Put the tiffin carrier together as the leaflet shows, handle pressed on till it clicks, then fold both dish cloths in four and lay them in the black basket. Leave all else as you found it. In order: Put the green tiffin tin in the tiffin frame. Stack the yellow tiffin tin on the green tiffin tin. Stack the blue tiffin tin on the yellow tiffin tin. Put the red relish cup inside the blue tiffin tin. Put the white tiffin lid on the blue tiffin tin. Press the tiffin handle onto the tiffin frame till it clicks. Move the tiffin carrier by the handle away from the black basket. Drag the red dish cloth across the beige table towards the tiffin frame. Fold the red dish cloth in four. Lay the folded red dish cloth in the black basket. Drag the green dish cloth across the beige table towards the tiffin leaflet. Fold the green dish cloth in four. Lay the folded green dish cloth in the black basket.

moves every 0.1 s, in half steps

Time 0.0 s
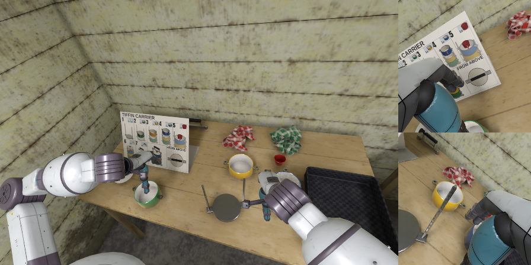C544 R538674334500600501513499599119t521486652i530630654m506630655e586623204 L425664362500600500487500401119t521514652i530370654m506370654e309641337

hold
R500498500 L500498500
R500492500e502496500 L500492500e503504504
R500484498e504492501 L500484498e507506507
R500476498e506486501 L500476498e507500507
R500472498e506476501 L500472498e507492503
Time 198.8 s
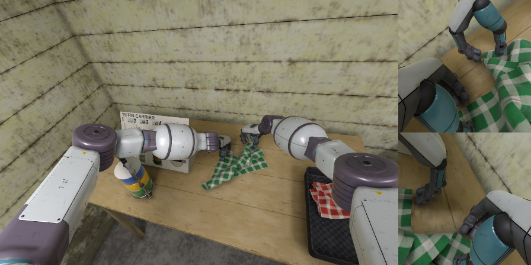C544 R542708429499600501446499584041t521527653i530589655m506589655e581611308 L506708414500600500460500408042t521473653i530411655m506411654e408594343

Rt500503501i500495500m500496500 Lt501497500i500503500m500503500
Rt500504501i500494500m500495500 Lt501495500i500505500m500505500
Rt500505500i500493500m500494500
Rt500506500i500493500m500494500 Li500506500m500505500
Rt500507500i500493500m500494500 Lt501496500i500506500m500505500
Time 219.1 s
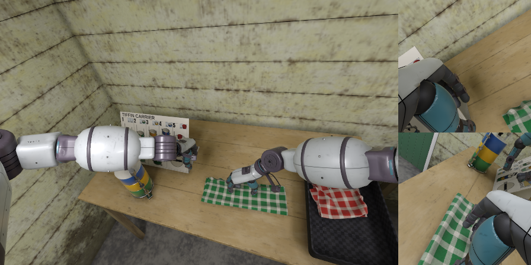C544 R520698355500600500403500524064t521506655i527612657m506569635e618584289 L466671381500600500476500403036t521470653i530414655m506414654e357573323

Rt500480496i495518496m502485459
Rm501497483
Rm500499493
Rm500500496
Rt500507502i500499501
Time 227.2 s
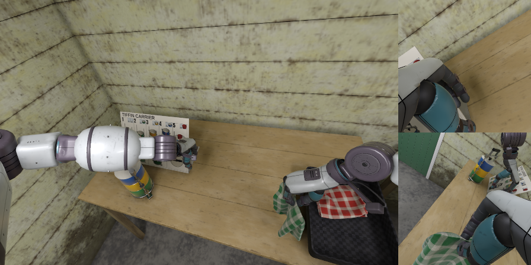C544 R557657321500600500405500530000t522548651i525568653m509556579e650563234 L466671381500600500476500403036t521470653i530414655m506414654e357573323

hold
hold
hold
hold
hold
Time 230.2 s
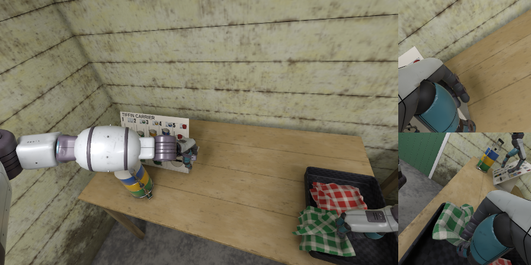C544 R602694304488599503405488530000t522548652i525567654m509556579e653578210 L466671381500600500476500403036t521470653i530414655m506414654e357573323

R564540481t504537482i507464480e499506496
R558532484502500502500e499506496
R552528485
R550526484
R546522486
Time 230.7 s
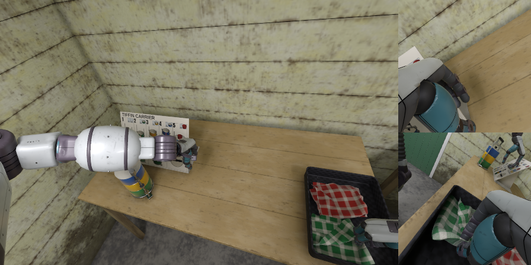C544 R617702300487599504406486530000t522548652i525568654m509556579e653580209 L466671381500600500476499403036t521470653i530414655m506414654e357573323

R539516488
R529512491
R517508495
hold
hold
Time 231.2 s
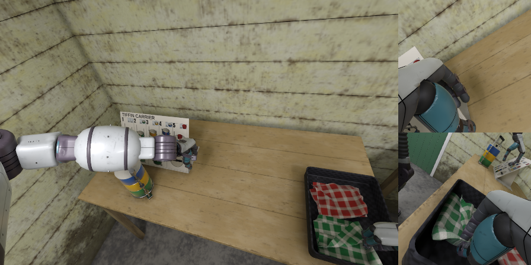C544 R622705298487599504406486530000t522548652i525568654m509556579e653581209 L466671381500600500476500403036t521470653i530414655m506414654e357573323

hold
hold
hold
R498502500
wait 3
R502498498t503533485i506468483m500500501
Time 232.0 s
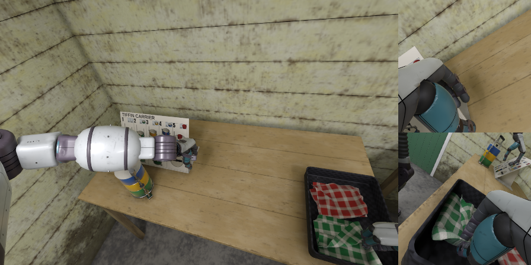C544 R621705298487599504405486530000t522548652i525568654m509556579e653581209 L466671381500600500476500403036t521470653i530414655m506414654e357573323

R504496497498500498500t501516494i502485493m500501504
R504494499497500494500t499496500i499505500m500497508
R506494499499500492500t499488501i498513501m500496509
R510486496498500490500t499486501i498514501m500499509
R513476496496500487500m500501506
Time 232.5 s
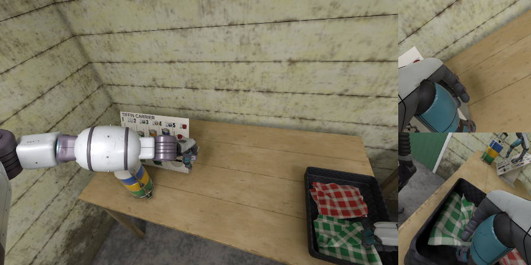C544 R623703298492600503405492530006t521539653i523578655m509553589e653580207 L466671381500600499476499403036t521470653i530414655m506414654e357573323

R514460498496500487500t500496501i500503500m500502504
R512446498496500488500
R500432502t500501500m500500501
R489424506i500499500
R470420517t500501500
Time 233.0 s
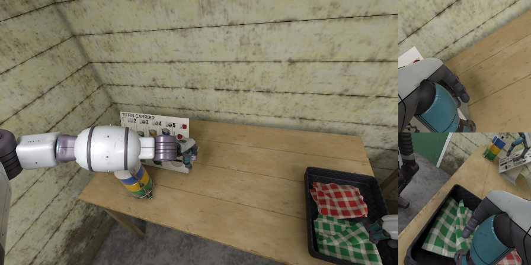C544 R624688298500600500405500530012t521535653i523581655m509554593e653576199 L466671381500600500476500403036t521470653i530414655m506414654e357573323

R459424525
R458436527
R465452522
R480474511
R493492505500500500500
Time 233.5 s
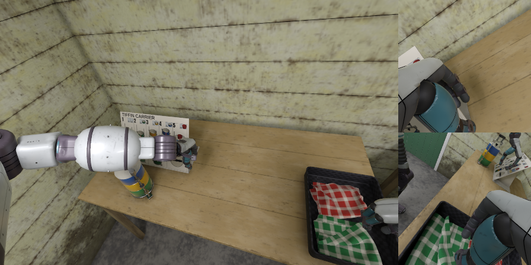C544 R615673303500600500405500530011t521536653i523581655m509554593e653574198 L466671381500600499476499403036t521470653i530414655m506414654e357573323

hold
R502500500
hold
hold
R481516493
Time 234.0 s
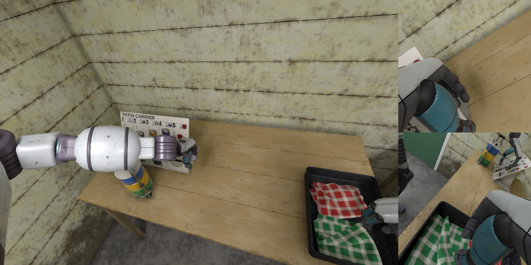C544 R616673303500600500405500530011t521536653i523581655m509554593e653574198 L466671381500600500476500403036t521470653i530414655m506414654e357573323

R461532486e501498508
R446546480500498500500
R438550480
R431554475500498500500
R433556474500498500500
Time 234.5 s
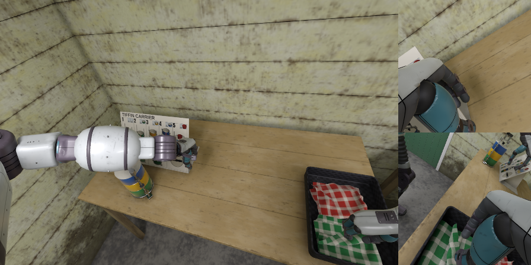C544 R602685299500600500404500529011t521536653i523581655m509554593e653575202 L466671381500600500476500403036t521470653i530414655m506414654e357573323

R444556479
R457558485500498502500
R476558490
R487556496
R496546499e498508527
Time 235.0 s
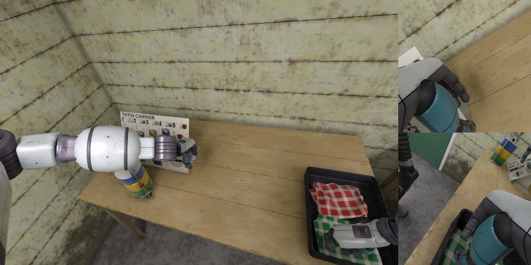C544 R592700295500600499404500528011t521536653i523581655m509554593e653579209 L466671381500600500476500403036t521470653i530414655m506414654e357573323

R498534498
R500516500
R500508498
hold
hold
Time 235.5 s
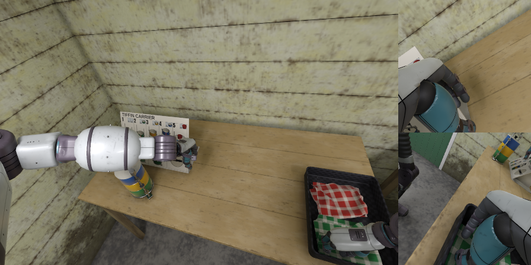C544 R592705295500600500404500528011t521536653i523581655m509554593e653580212 L466671381500600500476500403036t521470653i530414655m506414654e357573323

R502500510
R504500522
R505500532
R508500535
R508500537
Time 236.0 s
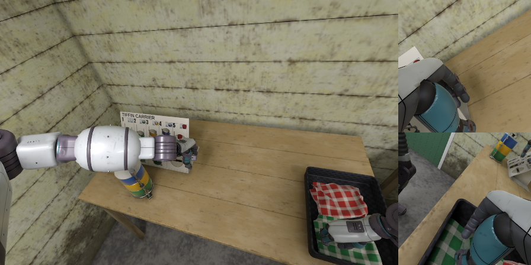C544 R593705302500600500404500528011t521536653i523581655m509554593e653581216 L466671381500600500476499403036t521470653i530414655m506414654e357573323

R506500538
R508502537
R508502537e495500533
R508500537e495498531
R510498539e495500529
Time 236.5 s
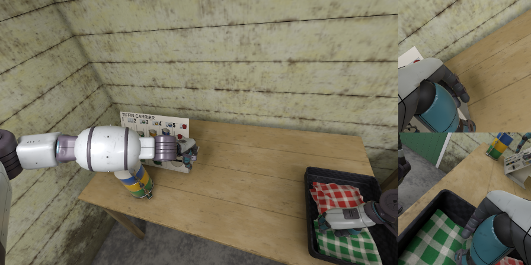C544 R595705312500600500404500528011t521536653i523581655m509554593e651581225 L466671381500600500476500403036t521470653i530414655m506414654e357573323

R510500537
R512502537
R510500537
R510496535
R511478529
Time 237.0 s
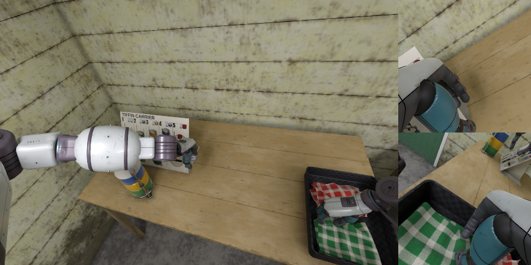C544 R598704321500600499404500528011t521536653i523581655m509554593e650583231 L466671381500600500476499403036t521470653i530414655m506414654e357573323

R509454519e502478500
R515434508
R523428494
R539430479
R552430469
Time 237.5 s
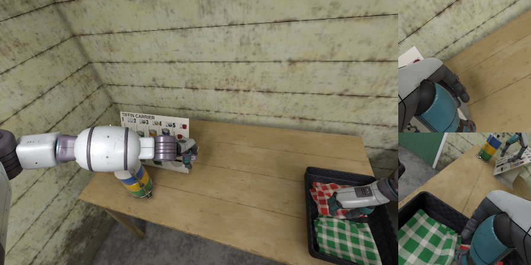C544 R605687320500600500404500528011t521536653i523581655m509554593e652577224 L466671381500600499476499403036t521470653i530414655m506414654e357573323

R559430462
R558434460
R549444468
R537456476
R520474489
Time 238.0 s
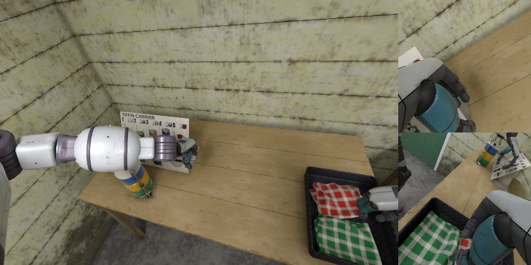C544 R617672311500600500404500528011t521536653i523581655m509554593e653574207 L466671381500600500476500403036t521470653i530414655m506414654e357573323

hold
R500502500
hold
R498494500t500498500i499502500
R486460502t500494500i499505500e501488492
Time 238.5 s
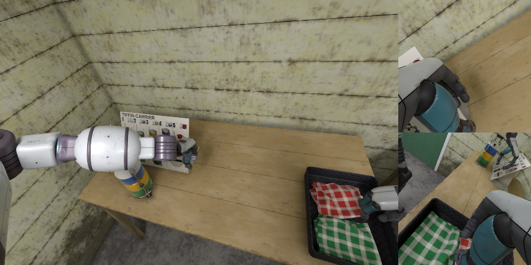C544 R617671311500600500404500528013t521535653i523582655m509554593e653573206 L466671381500600499476499403036t521470653i530414655m506414654e357573323

R472426503t500491500i499508500e501480482
R464406504t500489500i499510500
R466412502i499508500
R480444503
R494480503
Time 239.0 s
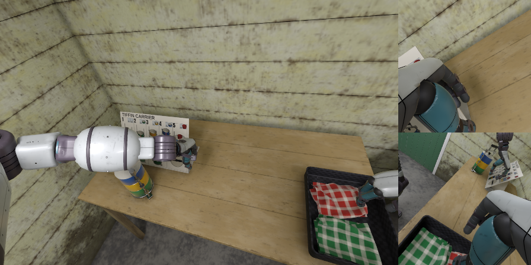C544 R610652312500600500404500528030t521523653i522593655m509554593e654570202 L466671381500600500476500403036t521470653i530414655m506414654e357573323

hold
R502502500500500500500
R500500500
hold
hold
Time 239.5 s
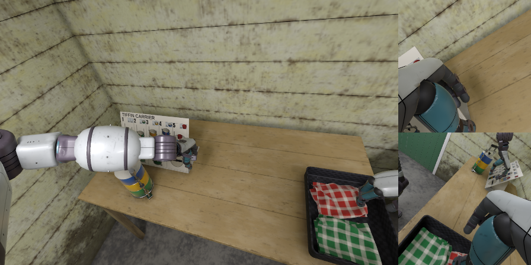C544 R610652312500600500404500528030t521523653i522593655m509554593e654570202 L466671381500600500476500403036t521470653i530414655m506414654e357573323

R500500500
hold
hold
hold
hold
hold
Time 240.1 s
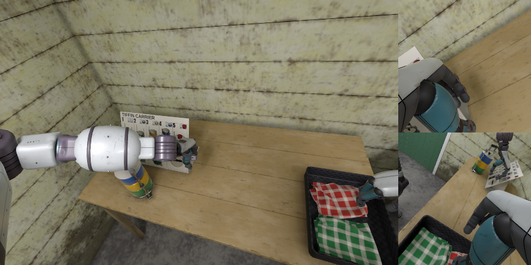C544 R610652312500600500404500528030t521523653i522593655m509554593e654570202 L466671381500600500476500403036t521470653i530414655m506414654e357573323

hold
hold
hold
hold
hold
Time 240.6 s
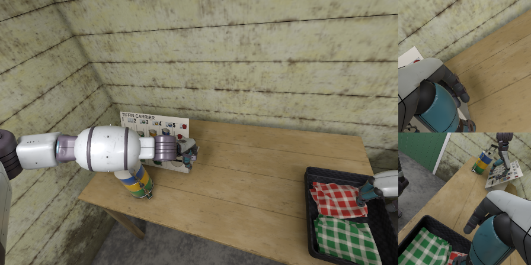C544 R610652312500600500404500528030t521523653i522593655m509554593e654570202 L466671381500600500476500403036t521470653i530414655m506414654e357573323

done
